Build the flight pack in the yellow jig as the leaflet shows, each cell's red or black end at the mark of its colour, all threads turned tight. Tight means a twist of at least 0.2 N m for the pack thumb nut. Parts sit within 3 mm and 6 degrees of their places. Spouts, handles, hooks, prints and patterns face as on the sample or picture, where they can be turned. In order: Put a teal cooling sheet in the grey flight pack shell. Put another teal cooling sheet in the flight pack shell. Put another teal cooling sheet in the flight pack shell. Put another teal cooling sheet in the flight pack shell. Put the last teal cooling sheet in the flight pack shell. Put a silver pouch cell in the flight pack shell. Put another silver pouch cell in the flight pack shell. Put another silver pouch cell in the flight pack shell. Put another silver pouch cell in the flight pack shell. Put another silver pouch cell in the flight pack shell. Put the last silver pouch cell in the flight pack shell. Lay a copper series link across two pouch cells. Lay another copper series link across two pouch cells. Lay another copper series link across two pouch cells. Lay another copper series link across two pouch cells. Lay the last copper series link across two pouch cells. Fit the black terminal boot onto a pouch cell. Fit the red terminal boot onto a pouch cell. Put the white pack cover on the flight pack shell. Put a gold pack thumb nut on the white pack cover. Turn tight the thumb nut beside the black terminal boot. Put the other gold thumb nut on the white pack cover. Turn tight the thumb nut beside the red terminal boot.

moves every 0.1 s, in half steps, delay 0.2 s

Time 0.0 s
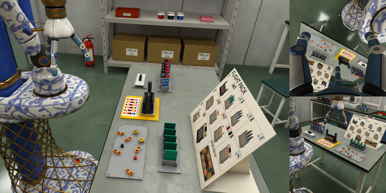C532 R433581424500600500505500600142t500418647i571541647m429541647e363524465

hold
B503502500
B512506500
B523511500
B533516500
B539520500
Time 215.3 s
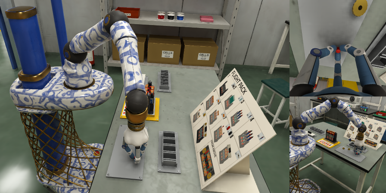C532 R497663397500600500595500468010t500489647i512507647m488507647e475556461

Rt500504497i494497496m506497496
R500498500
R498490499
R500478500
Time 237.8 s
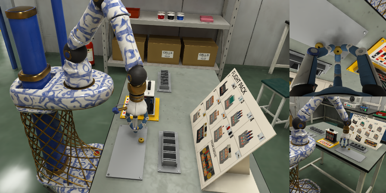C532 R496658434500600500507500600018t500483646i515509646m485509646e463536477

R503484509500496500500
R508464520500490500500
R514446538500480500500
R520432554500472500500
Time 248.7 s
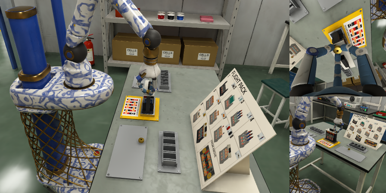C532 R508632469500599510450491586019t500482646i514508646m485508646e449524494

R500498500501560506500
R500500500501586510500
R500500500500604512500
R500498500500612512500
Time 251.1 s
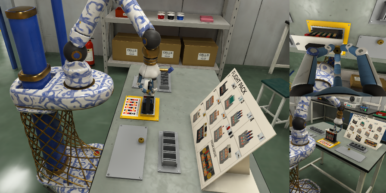C532 R508632469500599511440509420018t500482647i514508645m485508646e460529513

R500498500501610513500
R500498500501598510500
R500498500500578507500t500507497i494496497m506495497e521520530
R500498500499546504500t500502499i498499499m502498499
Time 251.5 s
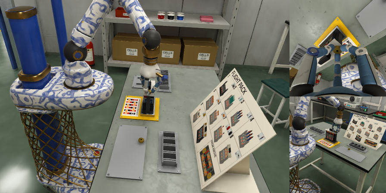C532 R508632469500599511401501489018t500482647i514508646m485508646e464533519

Rt500499500i501500500m499500500
Rt500498500i501501500m499500500
Rt500498500i501501500m498500500
Rt500497500i502501500m498501500
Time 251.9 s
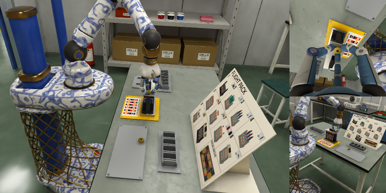C532 R509632469501599510404498527020t500482647i515509646m484509647e467536524

Rt500496500i503501500m497502499
hold
Ri503501500m498502500
hold
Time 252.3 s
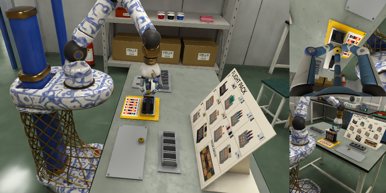C532 R509632469501599510404498526026t500478647i517510646m481510646e467536523

Ri502501501
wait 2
R499492502
R499484502500496500500
R500486500501470498500
R500496500502440494500
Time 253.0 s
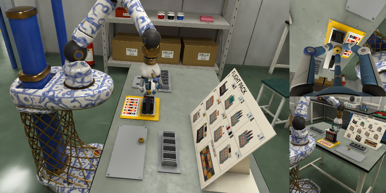C532 R508632470500599510404498526031t500477647i520511647m480511646e466535524

R501500498499414490500
R500500500499396487500
R500498500499388487500
R498498499499386487500
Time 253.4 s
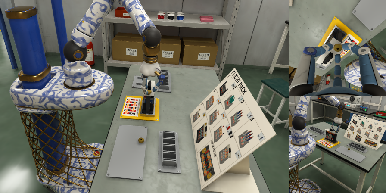C532 R509630470500599511401502488031t500477647i520511647m480511646e463532519

R500498500499386487500
R500500500500388488500
R500500500500388488500
R500500500499388487500
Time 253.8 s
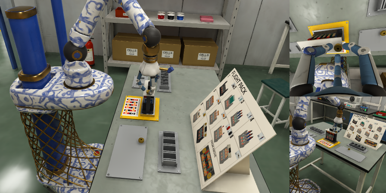C532 R508630470501599511441509419031t500477647i520511647m480511646e458528512

R500500500499386487500
R500498500499386487500e491496485
R500500500499386487500
R499500502500388488500
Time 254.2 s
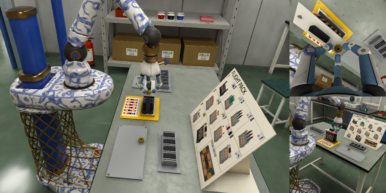C532 R508630470501599511520510403031t500477647i520511647m480511646e454526506

R498498499499388490500
R501500498499386487500
R500500500499386487500
R500500500500386488500
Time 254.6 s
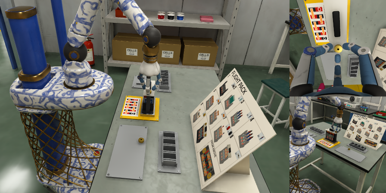C532 R508630469500599511586505449031t500477647i520511647m480511646e452525503

R500500500500388488500
R500500500499388487500
R500498500499386487500
R500498500499386487500
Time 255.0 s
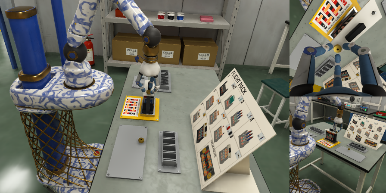C532 R508630469500599511596497528031t500477647i520511647m480511646e451524499

R500500500499386487500
R500500500499386487500e498500496
R500500500499386487500
R500500500499390490500
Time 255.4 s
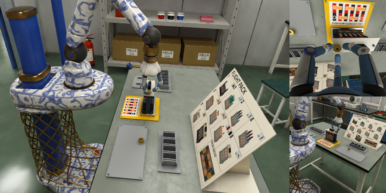C532 R509630469501599510544490589031t500477647i520511647m480511646e449524497

R498500499499402490500
R500500500498422492500
R500508500499454494500
R500514500t500503500i497498500m502499500
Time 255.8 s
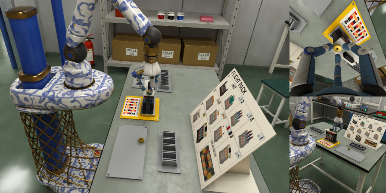C532 R508630469500599510468490594031t500477647i520511647m480511646e449524495

R500512500t500505500i495497500m504498500
Rt500505500i495497500
R499500502500500500500t500505500i495497500m504498500
R500500500t500501500i495498500m504498500
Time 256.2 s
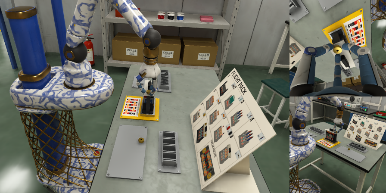C532 R509632469500599510449491586027t500479647i519510647m481511646e449524494

Ri499500499m504498500
Rt500504499i496498498m503498499
Rt500508497i492495495m506496496
Rt500510496i489493495m509495495
Rt500507497i491495496m507496496
R500500500500506500500
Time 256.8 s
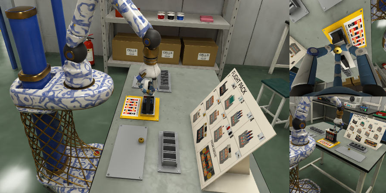C532 R508632469500599510449491586019t500482647i515508647m484509647e449524494

R500500500501530503500m507495496
R500500500501558506500
R500500500501586510500
R500500500501604513500t500507497i490495495m508494496
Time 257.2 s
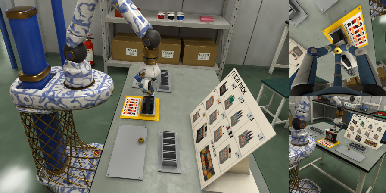C532 R508632469500599510462491592019t500482647i515508647m485510646e449524495

R500500500501612513500t500508496i489494494m509493495
R500500500501614513500t500509496i488494494m510492495
R500500500500614512500
R500500500500614512500
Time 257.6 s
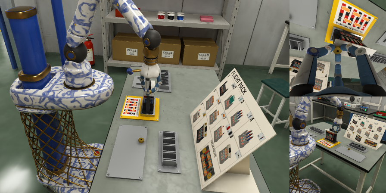C532 R508632469500599510535490593018t500483646i515508647m485510646e451525496

R500498500501614513500e510502518
R498498499501614513500
R500500500501614513500
R498500499501614513500
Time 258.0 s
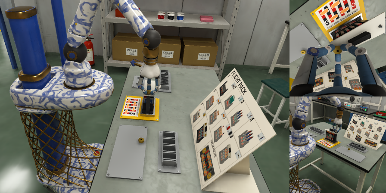C532 R509632469500599510593496537018t500483646i515508647m485510646e452525499

R498498499501614513500
R499498502501614513500i487495493m508492495
R499500502501614513500
R500500500500612512500e512506525
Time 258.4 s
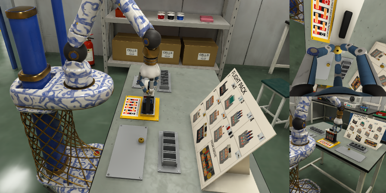C532 R509632469500599510590504457018t500482647i515507647m486509646e454526502

R500498500500614512500
R499498502502614511500
R499498502502614511500
R499500502501612513500
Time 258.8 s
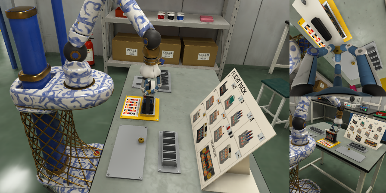C532 R509632469500599510529510405018t500482647i514508646m485509646e456527507

R499498502501612513500e520514532
R500498500501612513500
R500498500500614512500
R499498502500614512500i489496495m509491495
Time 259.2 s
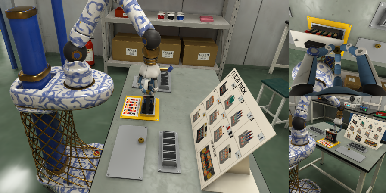C532 R508632469500599511449510414018t500482647i514508646m485509646e459529512

R499500502501614513500
R500500500501610513500
R500498500501598510500e527526535
R502498501500578507500t500507497i492496497m507493496
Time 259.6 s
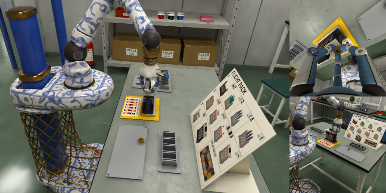C532 R508633469500599511402503480018t500483647i514508646m484509646e464533519

R502500501501546506500t500502499i497499499m503498499
Rt500499500i501500500m500501500
Rt500498500m499501500
Rt500498500i501501499m498500499
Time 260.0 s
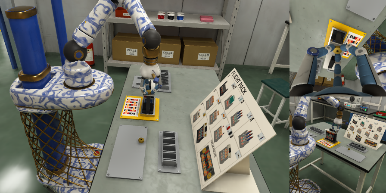C532 R509632470500599511404498526019t500482647i514508646m484510647e468537525

Rt500498500i502501500m498500500
Rt500496500i503502500m496501500
Ri503502500m497501500
Ri503502500m499501500
Rm500501500
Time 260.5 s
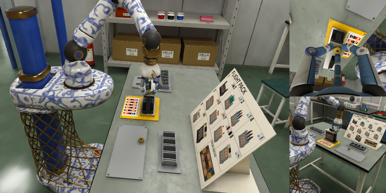C532 R509632470500599511403497526026t500478647i517510646m481511647e468537525

hold
hold
R500488500
R499480502498496499500
R499486502499470497500
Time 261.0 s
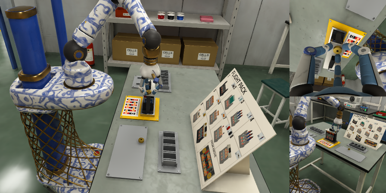C532 R509632470500599511403497526030t500477647i520511646m480512646e468537525

R500496500499440494500
R501500498499414490500
R498498499500396488500
R498498499500388488500
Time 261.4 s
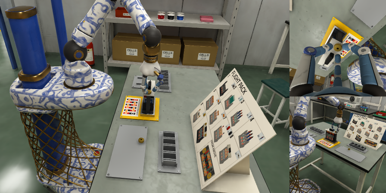C532 R509630470500599510400500497030t500477647i520511646m480512646e465534523

R500500500499388487500
R500500500499386487500
R500498500499386487500
R500498500499386487500e485490476
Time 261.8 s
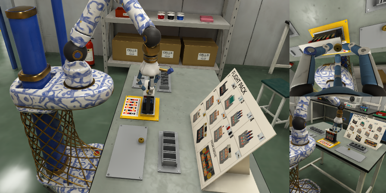C532 R508630470501599511433508426030t500477647i520511646m480512646e460529515

R500500500500388488500
R500500500500388488500
R500500500499388487500
R500500500499386487500
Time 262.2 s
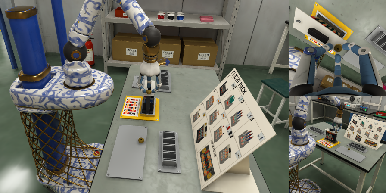C532 R508630470500599511510511401030t500477647i520511646m480512646e456527509

R500500500498388489500
R500498500499386490500
R500498500500386488500
R500500500500386488500
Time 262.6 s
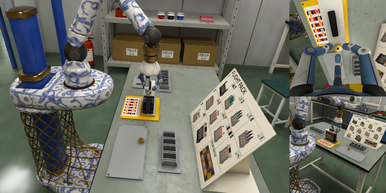C532 R508630469500600510580506440030t500477647i520511646m480512646e453525504

R500500500499388487500
R500500500499388487500e494500491
R500500500500388488500
R500500500500386488500
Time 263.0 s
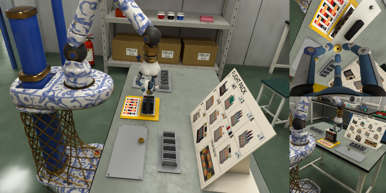C532 R508630469501599510598498518030t500477647i520511646m480512646e451524501

R500500500499386487500
R500500500499388487500
R500498500499386487500
R500498500499386487500
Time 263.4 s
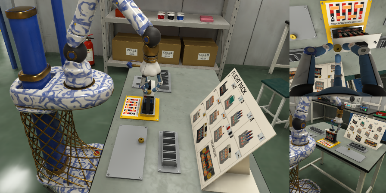C532 R508630470501599510553491584030t500477647i520511646m480512646e450524498

R500500500498390489500
R500500500499404490500
R500502500500422493500
R498508499501454496500
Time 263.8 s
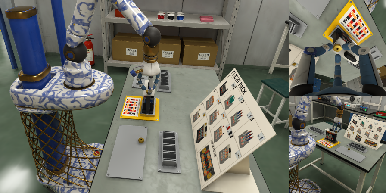C532 R508630469500600510484490598030t500477647i520511646m480512646e449524496

R500516500t500503500i498499500m502499500
R500514500t500506500i496498500m504497500
hold
Rt500506500i496498500m504497500
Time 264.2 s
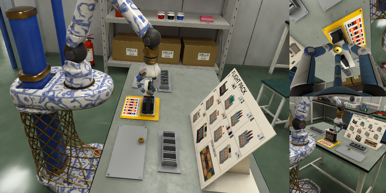C532 R509632469500599511449491586028t500478647i519511646m481511646e449524494

Rt500505500i496498500m502499500
Rt500501500m500500499
Rt500503498i498498499m504498498
R499500502t500507496i494496496m509495495
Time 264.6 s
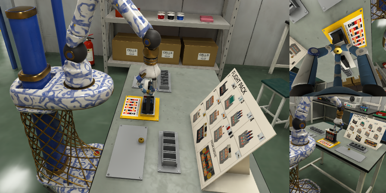C532 R508632469500599510450491586020t500483648i515509647m483510647e450524494

R499500502500504500500m509494496
R500498500501530503500i494497497
R500498500500560507500t500507497e506500513
R500500500499586509500
R500500500500604512500i493497497
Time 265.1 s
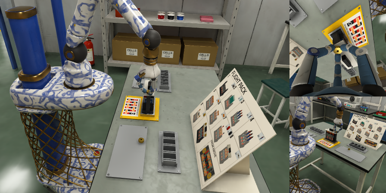C532 R508633469500599511463490592018t500483647i515508646m484509646e450524494

R500498500501612513500t500508497i491496496m508493496
R500500500501614513500t500509496i490495495m509492495
R500500500500614512500i489495495m510492495
R500498500500614512500
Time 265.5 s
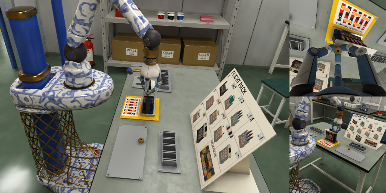C532 R509633469500599510536490593018t500483647i515508646m485509646e451525497

R500498500502614511500i489495494
R500500500502612511500m509492495
R500500500501614513500e513504520
R500498500501614513500
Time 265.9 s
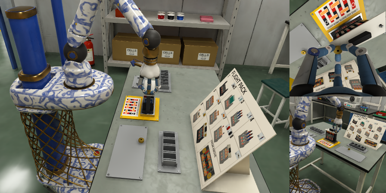C532 R508633470501599510593496536018t500484647i515508646m485509646e452525500

R500498500501614513500
R498498499501614513500
R498498499501614513500
R498498499500614512500i488496494m508493496
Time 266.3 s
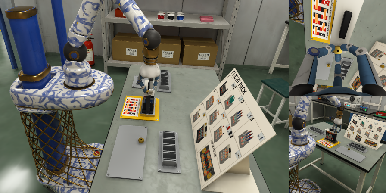C532 R509633470500599510594503466018t500483647i515508646m485509646e454526504

R500498500500614512500e516508527
R500498500502614511500
R500500500502614511500
R498498499501614513500
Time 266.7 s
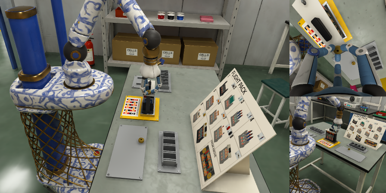C532 R509633470500599510528510404018t500483647i515508646m485509646e457527508

R498498499501612513500e520516532
R500498500500612512500t500510496i490495496
R500498500500614512500
R500500500501614513500
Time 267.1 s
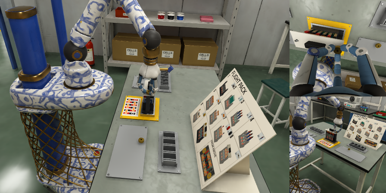C532 R508633470500599511457510410018t500483647i514508645m485508646e461530514

R500500500501614513500
R500500500500612512500e527530539
R499500502501596510500
R499500502502578508500t500507496i493496496m507494496
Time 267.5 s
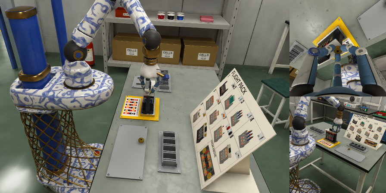C532 R509633470500599511402502480018t500484647i514508646m484509646e465534521

R500500500501546506500t500502499i497499499m502498499
Rt500499500i501500500m499500500
Rt500499500i501501500m499501500
Rt500498500i501501500m498501500
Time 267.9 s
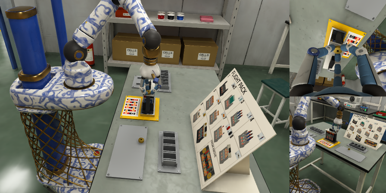C532 R508633470500599511404497526018t500483647i515508646m484509647e469539526

Rt500498500i502501500m498501500
Rt500494500i504503500m496502500
Ri505503500m497502500
Ri503502500m498501500
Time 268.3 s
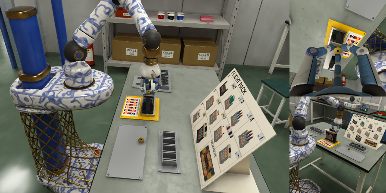C532 R509633470500599511404497527024t500481647i517510646m482510647e469539526

Rt500499500
hold
hold
R498488499
R497480501499496497500
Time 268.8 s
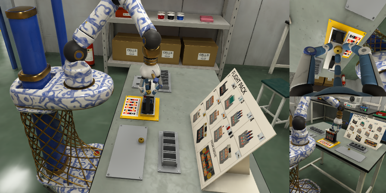C532 R509633470500599511404497527031t500476647i520512646m480512647e469539526

R497484501501470496500
R500494500499440494500
R501500498498412492500e480478475
R500500500499396490500
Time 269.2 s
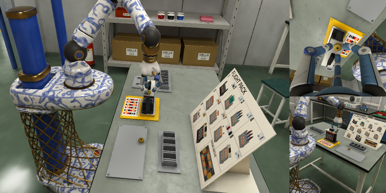C532 R508630470501599511401499513031t500476647i520512646m480512647e467537526

R500500500500390488500
R500498500499388487500
R500498500499386487500
R500500500499386487500
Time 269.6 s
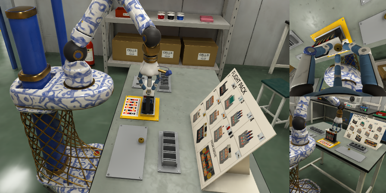C532 R508630470500599511419507442031t500476647i520512646m480512647e462532519

R500500500500386488500e483488472
R498498499500388488500
R500500500499388487500
R500500500499386487500
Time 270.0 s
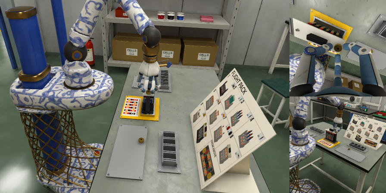C532 R508630470500599511489511401031t500476647i520512646m480512647e457528512

R500500500498386489500
R500498500500386488500
R500500500500386488500
R500500500499386487500
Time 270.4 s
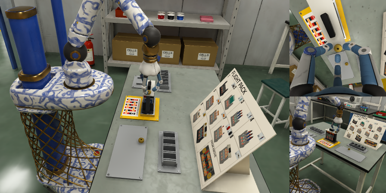C532 R508630470501600510566507425031t500476647i520512646m480512647e454526506

R500500500499386487500e495496490
R500498500498386489500
R500500500499386490500
R498500499500386488500
